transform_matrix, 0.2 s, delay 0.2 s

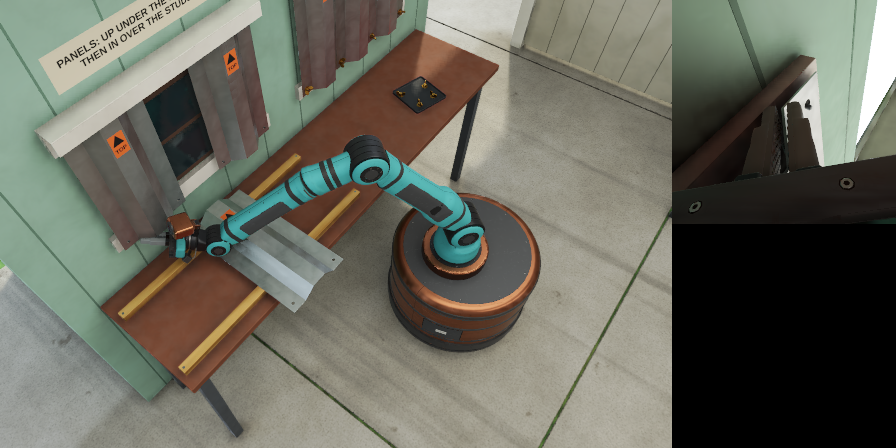R 1120 -207 923, 92 -23 31, 25 97 -1, 8. Base. Camera 905 883 2289, -21 -54 -82, -92 40 -3
matrix: 0.301 0.249 0.920 1.120 -0.090 0.968 -0.232 -0.207 -0.949 -0.013 0.314 0.923; gripper: 0.008
base: 0.000 0.000 0.000

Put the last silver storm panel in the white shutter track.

matrix: 0.159 0.240 0.958 1.100 -0.046 0.971 -0.236 -0.201 -0.986 -0.006 0.165 0.910; gripper: 0.009
